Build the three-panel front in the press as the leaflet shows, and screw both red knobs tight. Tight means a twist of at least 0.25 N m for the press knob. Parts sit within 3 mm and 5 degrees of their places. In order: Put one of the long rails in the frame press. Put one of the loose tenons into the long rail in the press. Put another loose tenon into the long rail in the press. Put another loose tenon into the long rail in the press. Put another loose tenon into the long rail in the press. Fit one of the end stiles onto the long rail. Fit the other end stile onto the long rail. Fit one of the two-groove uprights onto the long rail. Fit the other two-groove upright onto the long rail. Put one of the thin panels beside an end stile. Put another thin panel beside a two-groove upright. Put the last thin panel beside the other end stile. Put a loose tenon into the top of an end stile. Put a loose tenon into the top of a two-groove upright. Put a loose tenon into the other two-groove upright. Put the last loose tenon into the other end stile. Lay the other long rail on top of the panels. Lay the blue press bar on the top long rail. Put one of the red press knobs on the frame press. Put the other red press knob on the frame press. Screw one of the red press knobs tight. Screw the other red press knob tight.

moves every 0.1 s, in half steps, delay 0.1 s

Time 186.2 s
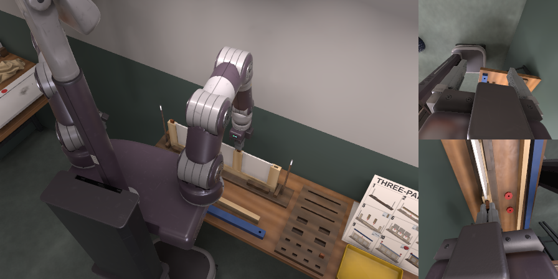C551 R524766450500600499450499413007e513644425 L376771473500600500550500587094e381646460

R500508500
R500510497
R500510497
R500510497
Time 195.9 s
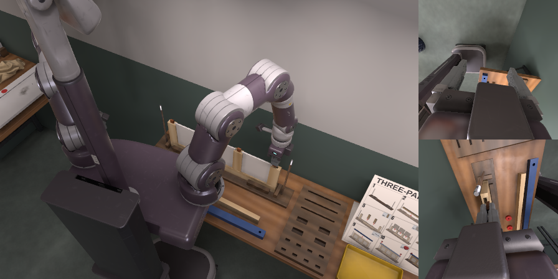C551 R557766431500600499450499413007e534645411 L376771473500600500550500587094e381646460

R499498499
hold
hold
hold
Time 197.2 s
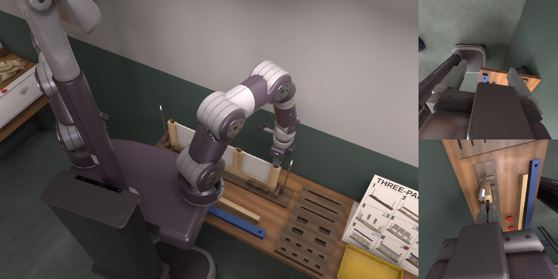C551 R559767431500600500450500413007e536646412 L376771473500600500550500587094e381646460

R499510499
R499510499
R499510499
R500510497
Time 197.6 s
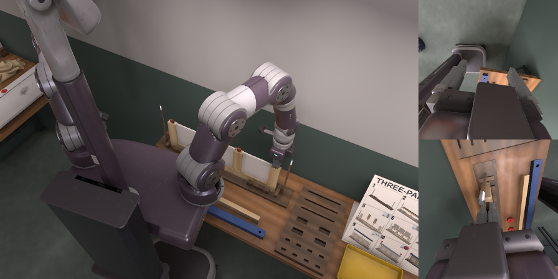C551 R559770431500600500450500413007e536648412 L376771473500600500550500587094e381646460

R500510497
R499510499
R499510499
R499506499
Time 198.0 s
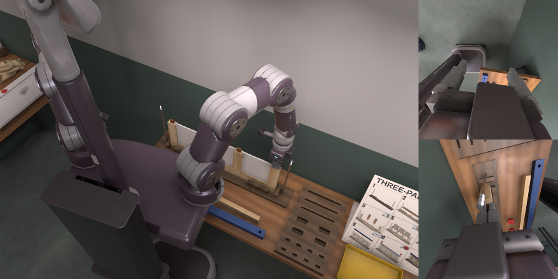C551 R559772431500600500450500413007e537650413 L376771473500600500550500587094e381646460

hold
hold
R500500497500500500514 L519504497500500500460
R500498497 L544510495500500500460
R500482497 L573518494500500500461
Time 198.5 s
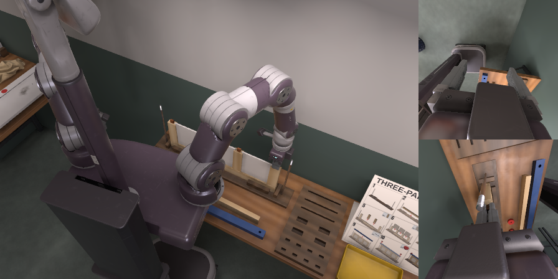C551 R559773431500600500450500413010e538651413 L378771473500600500550500587078e382646460

R497462494 L597524491
R487460479 L610530485
R478468461 L617530478
R468480432 L619530471
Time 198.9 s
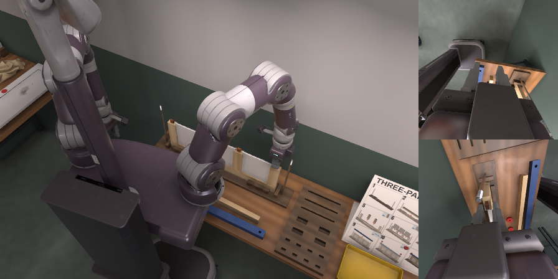C551 R558767430500600500450500413021e535646411 L397777471500600499550501587039e397650465

R466490405 L618528467501502499500
R483506389 L607526463
R506520381 L594524461
R528532381 L571516468
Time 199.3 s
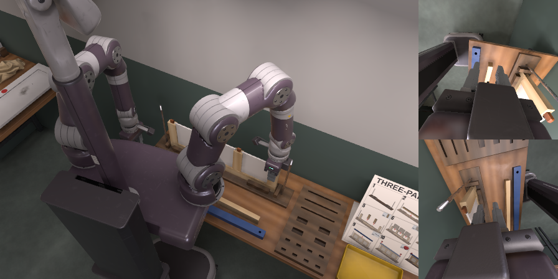C551 R553765412500600501450501413021e535640401 L421784464499600500550501586039e420657458

R540538383 L555512475
R547540385 L555512472
R547540385 L564514464
R547540385 L583516452
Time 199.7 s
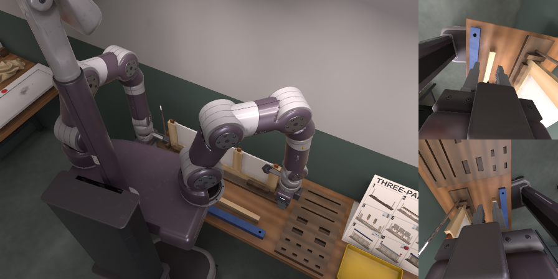C551 R561773388499600501450500413021e545647384 L435788458499600500550500586039e431661451

R547540385 L601518445e589518452
R546536392 L610516439500500500500e598518450
R539532406 L613512437e596514446
R528522429 L613506437
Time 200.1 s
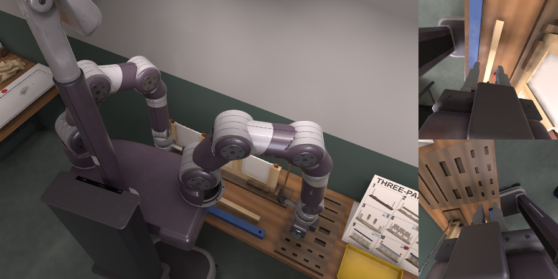C551 R570781365499600501450501413021e552656367 L455792447499600501550500586039e449665442

R517514453 L611504438
R508506476 L602508443
L588518451
L563538465
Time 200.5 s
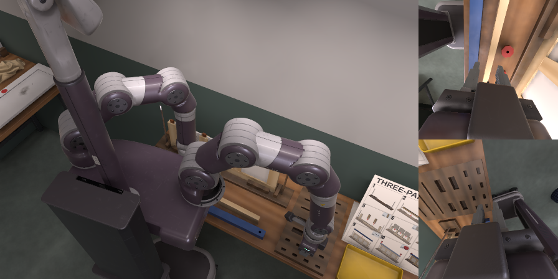C551 R575785355499600501450500413021e553661360 L478793433499600501550500586039e471667431

L536554481e524556481
L519554494e509554492
L509542498
L503522500
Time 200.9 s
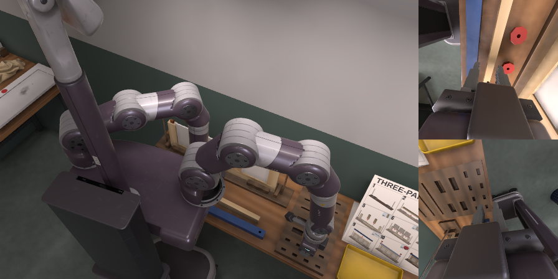C551 R575785355500600500450500413021e553661360 L487803428499600500550500586039e479677426

Le496508498
Le494502500
L497500500
Le496502498
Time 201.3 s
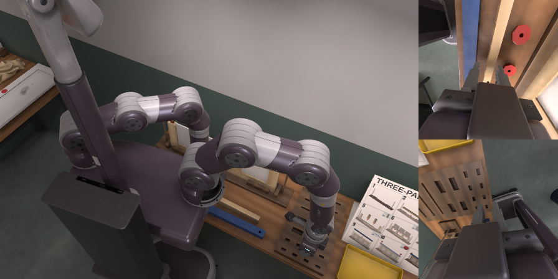C551 R575785355500600500450500413021e553661360 L487806428499600500550500586039e479680426

Le496502498
Le499500499
Le496500498
Le496500498
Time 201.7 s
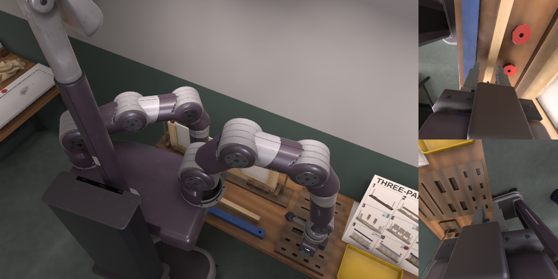C551 R575785355500600500450500413021e553661360 L488806428500600500550500586039e479680426

Le496500498
Le496500498
Le496500498
Le496500498
Le496500498
Le496500498
Le496500498
L494500500
Le494500500
Le494500500
Le496500498
Le496500498
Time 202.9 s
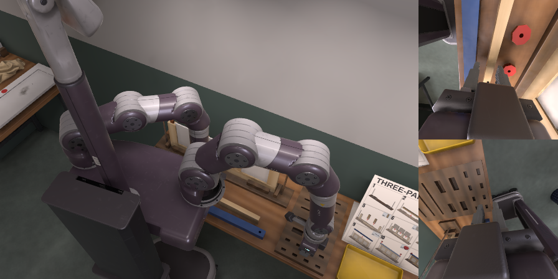C551 R575785355500600500450500413021e553661360 L487806428500600500550500586039e479680426

Le497500500
Le497500500
Le497500500
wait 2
L501512504500502500500
L505526506
L503534503500502500500
L501532501
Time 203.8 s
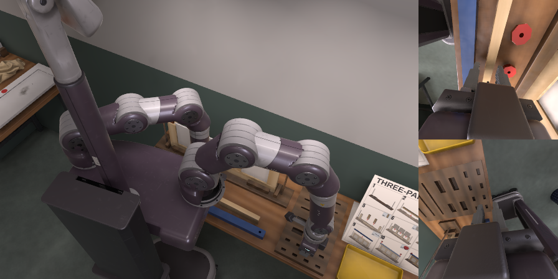C551 R575785355500600500450500413021e553661360 L488809429500600500551500586039e479683427

L500520500
L497508500500500500461
L497500500
hold
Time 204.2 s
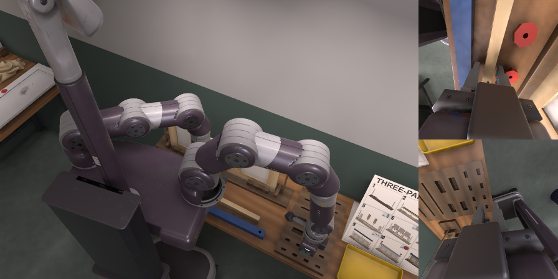C551 R575785355500600500450500413021e553661360 L488814429500600500552500586039e480688427

hold
hold
hold
hold
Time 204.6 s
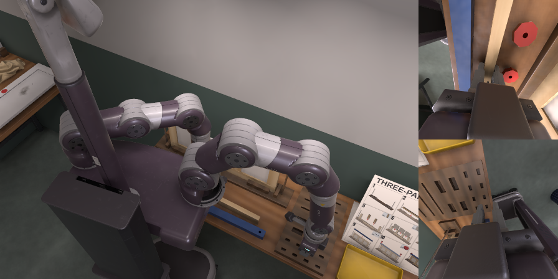C551 R575785355500600500450500413021e553661360 L489814429500600500552500586019e480688427

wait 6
L496490498
L496468498
L497448500
L497436503
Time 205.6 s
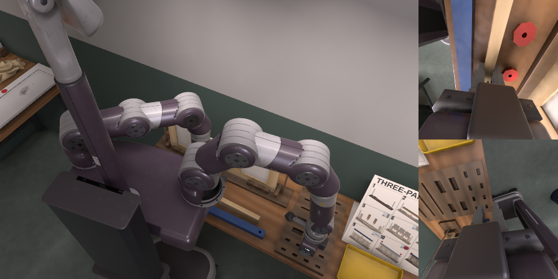C551 R575785355500600500450500413021e553661360 L489811429500600500552500586019e480685427

L496432504
L498422507
L505408517500498503500
L514396531
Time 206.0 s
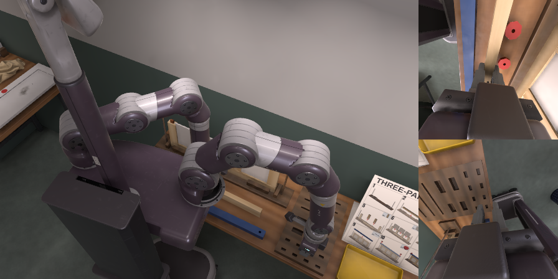C551 R575785355500600500450500413021e553660360 L489797430501600500552500586019e478671428

Re491508502 L523390541e460414509
L528386550504498507500e449420503
L526376562e439422504
L536390567
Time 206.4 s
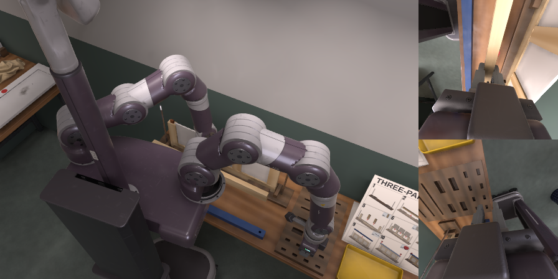C551 R575786355500600500450500413021e553661360 L494775437500600499551501586019e472652431

Re511498498 L540428569e480480510
L543460572
L543488572499498499500
L534508556
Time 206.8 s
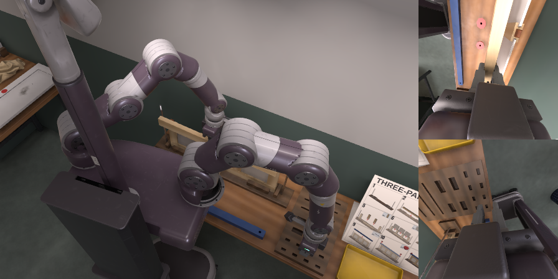C551 R575785355500600500450500413021e553661360 L502759452499600500551500586019e465645435

L519522534
L506518516
R497498497 L500508503
hold
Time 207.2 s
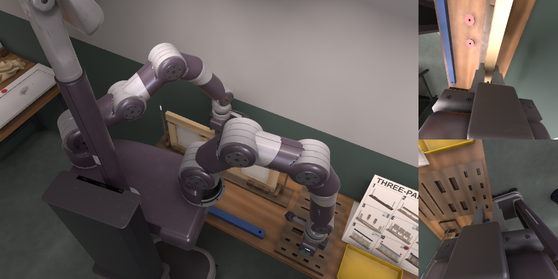C551 R575785355500600500450500413021e553661360 L507762461499600499550501587019e467652440

hold
hold
hold
hold
hold
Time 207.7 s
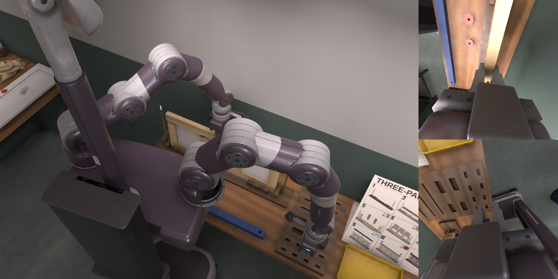C551 R575785355500600500450500413021e553661360 L508762461500600500550500587019e467653440

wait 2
L499496501
L500496506
L501500507
L500504503
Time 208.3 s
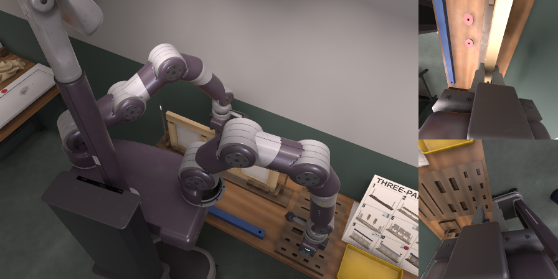C551 R575785355500600500450500413021e553661360 L508762462500600500550500587019e467653441

L499508501
L497508500
L496508498
L497510497
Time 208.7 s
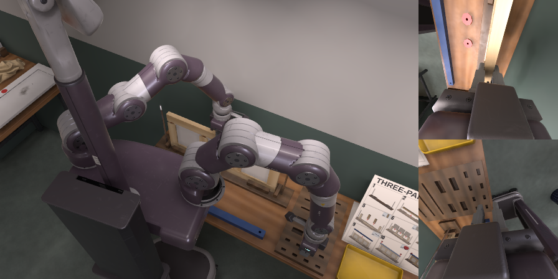C551 R575785355500600500450500413021e553661360 L508764462500600500550500587019e467655441

L497510497
L497508500
L497508500
L497506500
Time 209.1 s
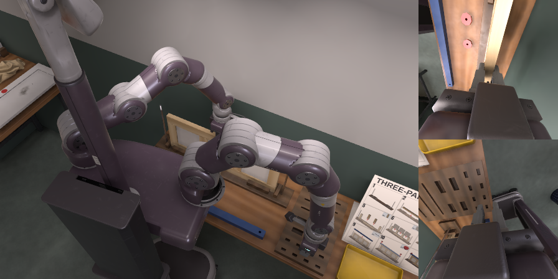C551 R575785355500600500450500413021e553661360 L508767462500600500550500587019e468656441

L497504497
hold
hold
hold
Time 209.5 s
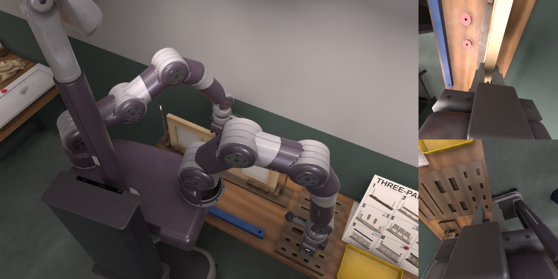C551 R575785355500600500450500413021e553661360 L508767462500600500550500587019e468657441

L497498500500500500500
hold
hold
hold
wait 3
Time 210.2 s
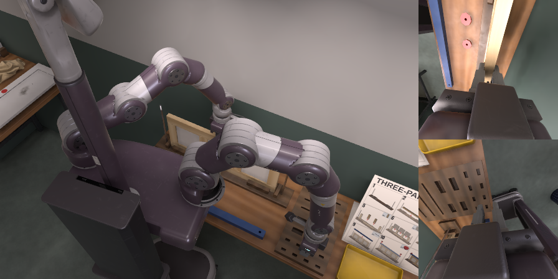C551 R575785355500600500450500413021e553661360 L508767462500600500550500587019e468657441

hold
L497498500500500500514
L497498500500500500513
hold
L497486497
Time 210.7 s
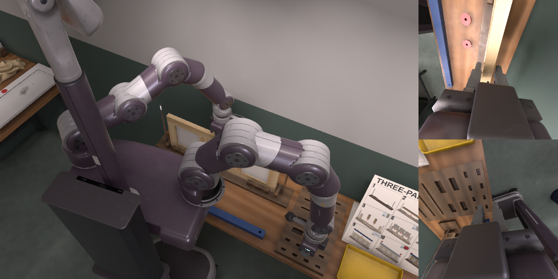C551 R575785355500600500450500413021e553661360 L508767462500600500550500587032e468657442

L497470497
L495458491
L487458482500500500522
L475468460
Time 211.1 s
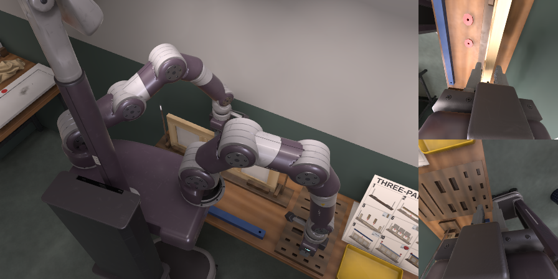C551 R575785355500600500450500413021e553661360 L508761461500600500550500587032e467653440

L461486438
L448498418
L439506402
L436526402499498501500
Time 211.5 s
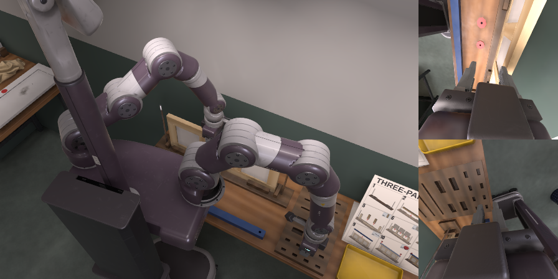C551 R575785355500600500450500413021e553661360 L499759447500600501550499587054e465644434

L440552409
L450578426
L458594441
L460604450500498500500
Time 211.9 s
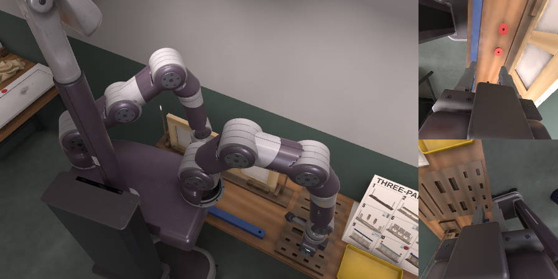C551 R575785354500600500450500413021e553661360 L488772429500600500549500587054e469645425

L463604453
L470596460
L477588472
L485578484
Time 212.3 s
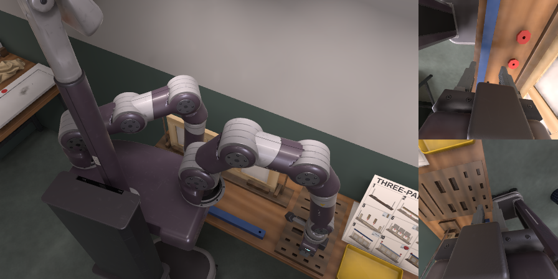C551 R575785355500600500450500413021e553661360 L482793420499600500548500588054e478664420

L492570491
L495558497
L497544500
L499524501
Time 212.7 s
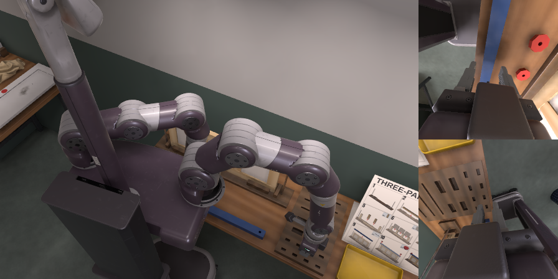C551 R575785355500600500450500413021e553661360 L480807418499600500548500588054e481679418

L500508500
hold
hold
hold
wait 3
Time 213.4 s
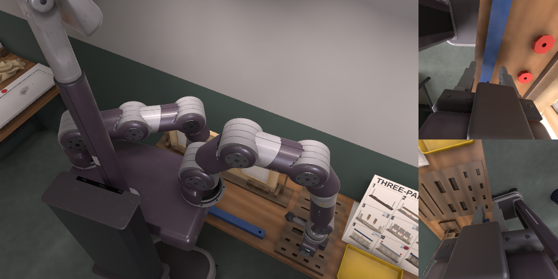C551 R575785355500600500450500413021e553661360 L481809418500600500548500588054e481682418

hold
hold
L499500501
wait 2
L500514500
L500532500500498500500
L497538500
L497532500
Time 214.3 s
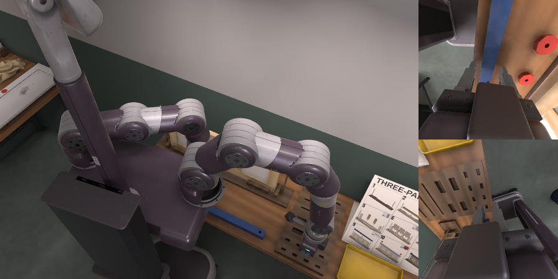C551 R575785355500600500450500413021e553661360 L481813418500600500548500588054e481686418

L497518500
L497506500499500499460
L500498500499500499460
L499498501500500500460
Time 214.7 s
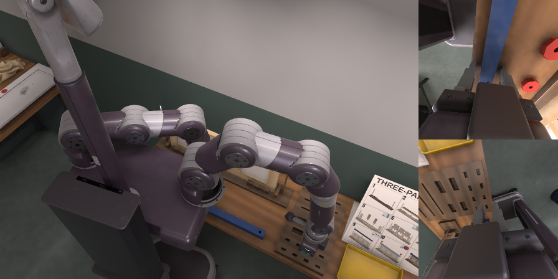C551 R575785355500600500450500413021e553661360 L481817418500600500548500588044e481691419

L499498501500500500490
L497494500500500500490
L499478499500500500490
L500456500
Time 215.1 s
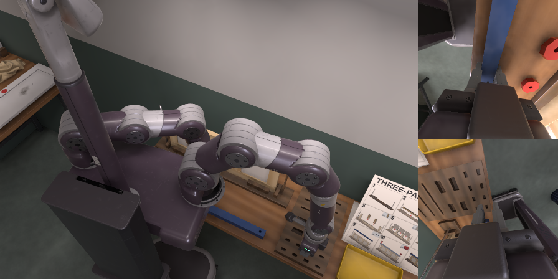C551 R575785355500600500450500413021e553661360 L481817418500600500548500588030e481690419

L501432501
L501416504
L506408513
L513404523500502500500
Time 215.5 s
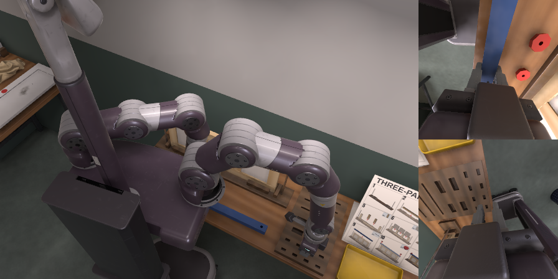C551 R575785355500600500450500413021e553661360 L481804419500600500548500588030e481678419

L524400535
L530394546
L535390554
L538390557
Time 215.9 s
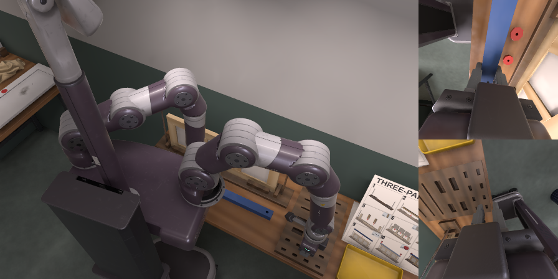C551 R575785355500600500450500413021e553661360 L486783426500600500549500587030e475657423

L538390557500500500500
L538390557
L539394559
L539402562
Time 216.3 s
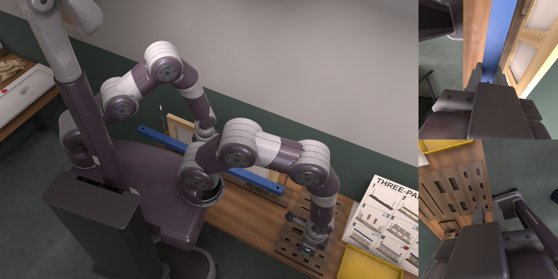C551 R575785355500600500450500413021e553661360 L494760438499600500549500587030e465640428

L542426567
L543456572499500499500
L541482570
L538498563
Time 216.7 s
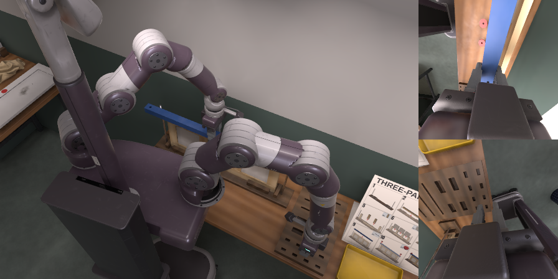C551 R575785355500600500450500413021e553661360 L502745452499600500549501587030e460636433

L524514545
L511522525
hold
L499502499
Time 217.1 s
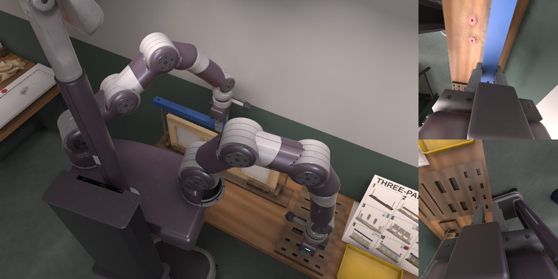C551 R575785355500600500450500413021e553661360 L508748462499600499549501587030e463643439

L497498497
hold
hold
hold
hold
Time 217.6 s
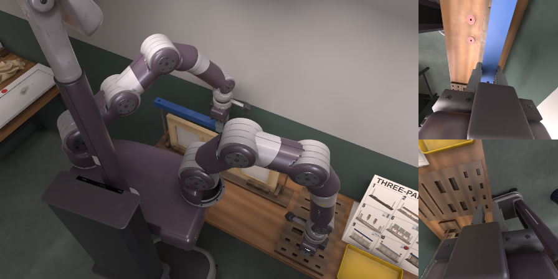C551 R575785355500600500450500413021e553661360 L508748462500600500549500587030e463644439

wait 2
L496498498501502501500
L495500497
L495500497501502501500
hold
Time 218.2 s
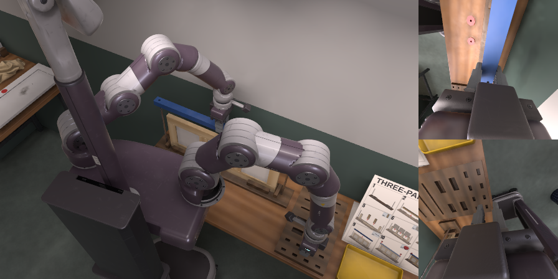C551 R575785355500600500450500413021e553661360 L508749462499600500550500587030e463644439

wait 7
L497496497
L496496496
hold
hold
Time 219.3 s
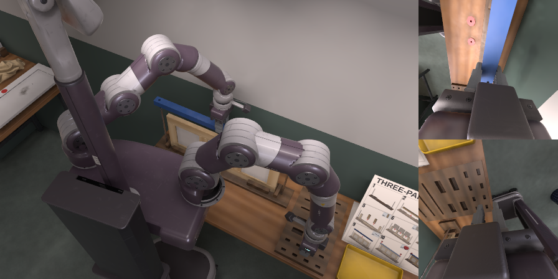C551 R575785355500600500450500413021e553661360 L508749462498600501550500586030e463644438

L497496500
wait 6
L497498500
L499502501
L499504501
L497506500
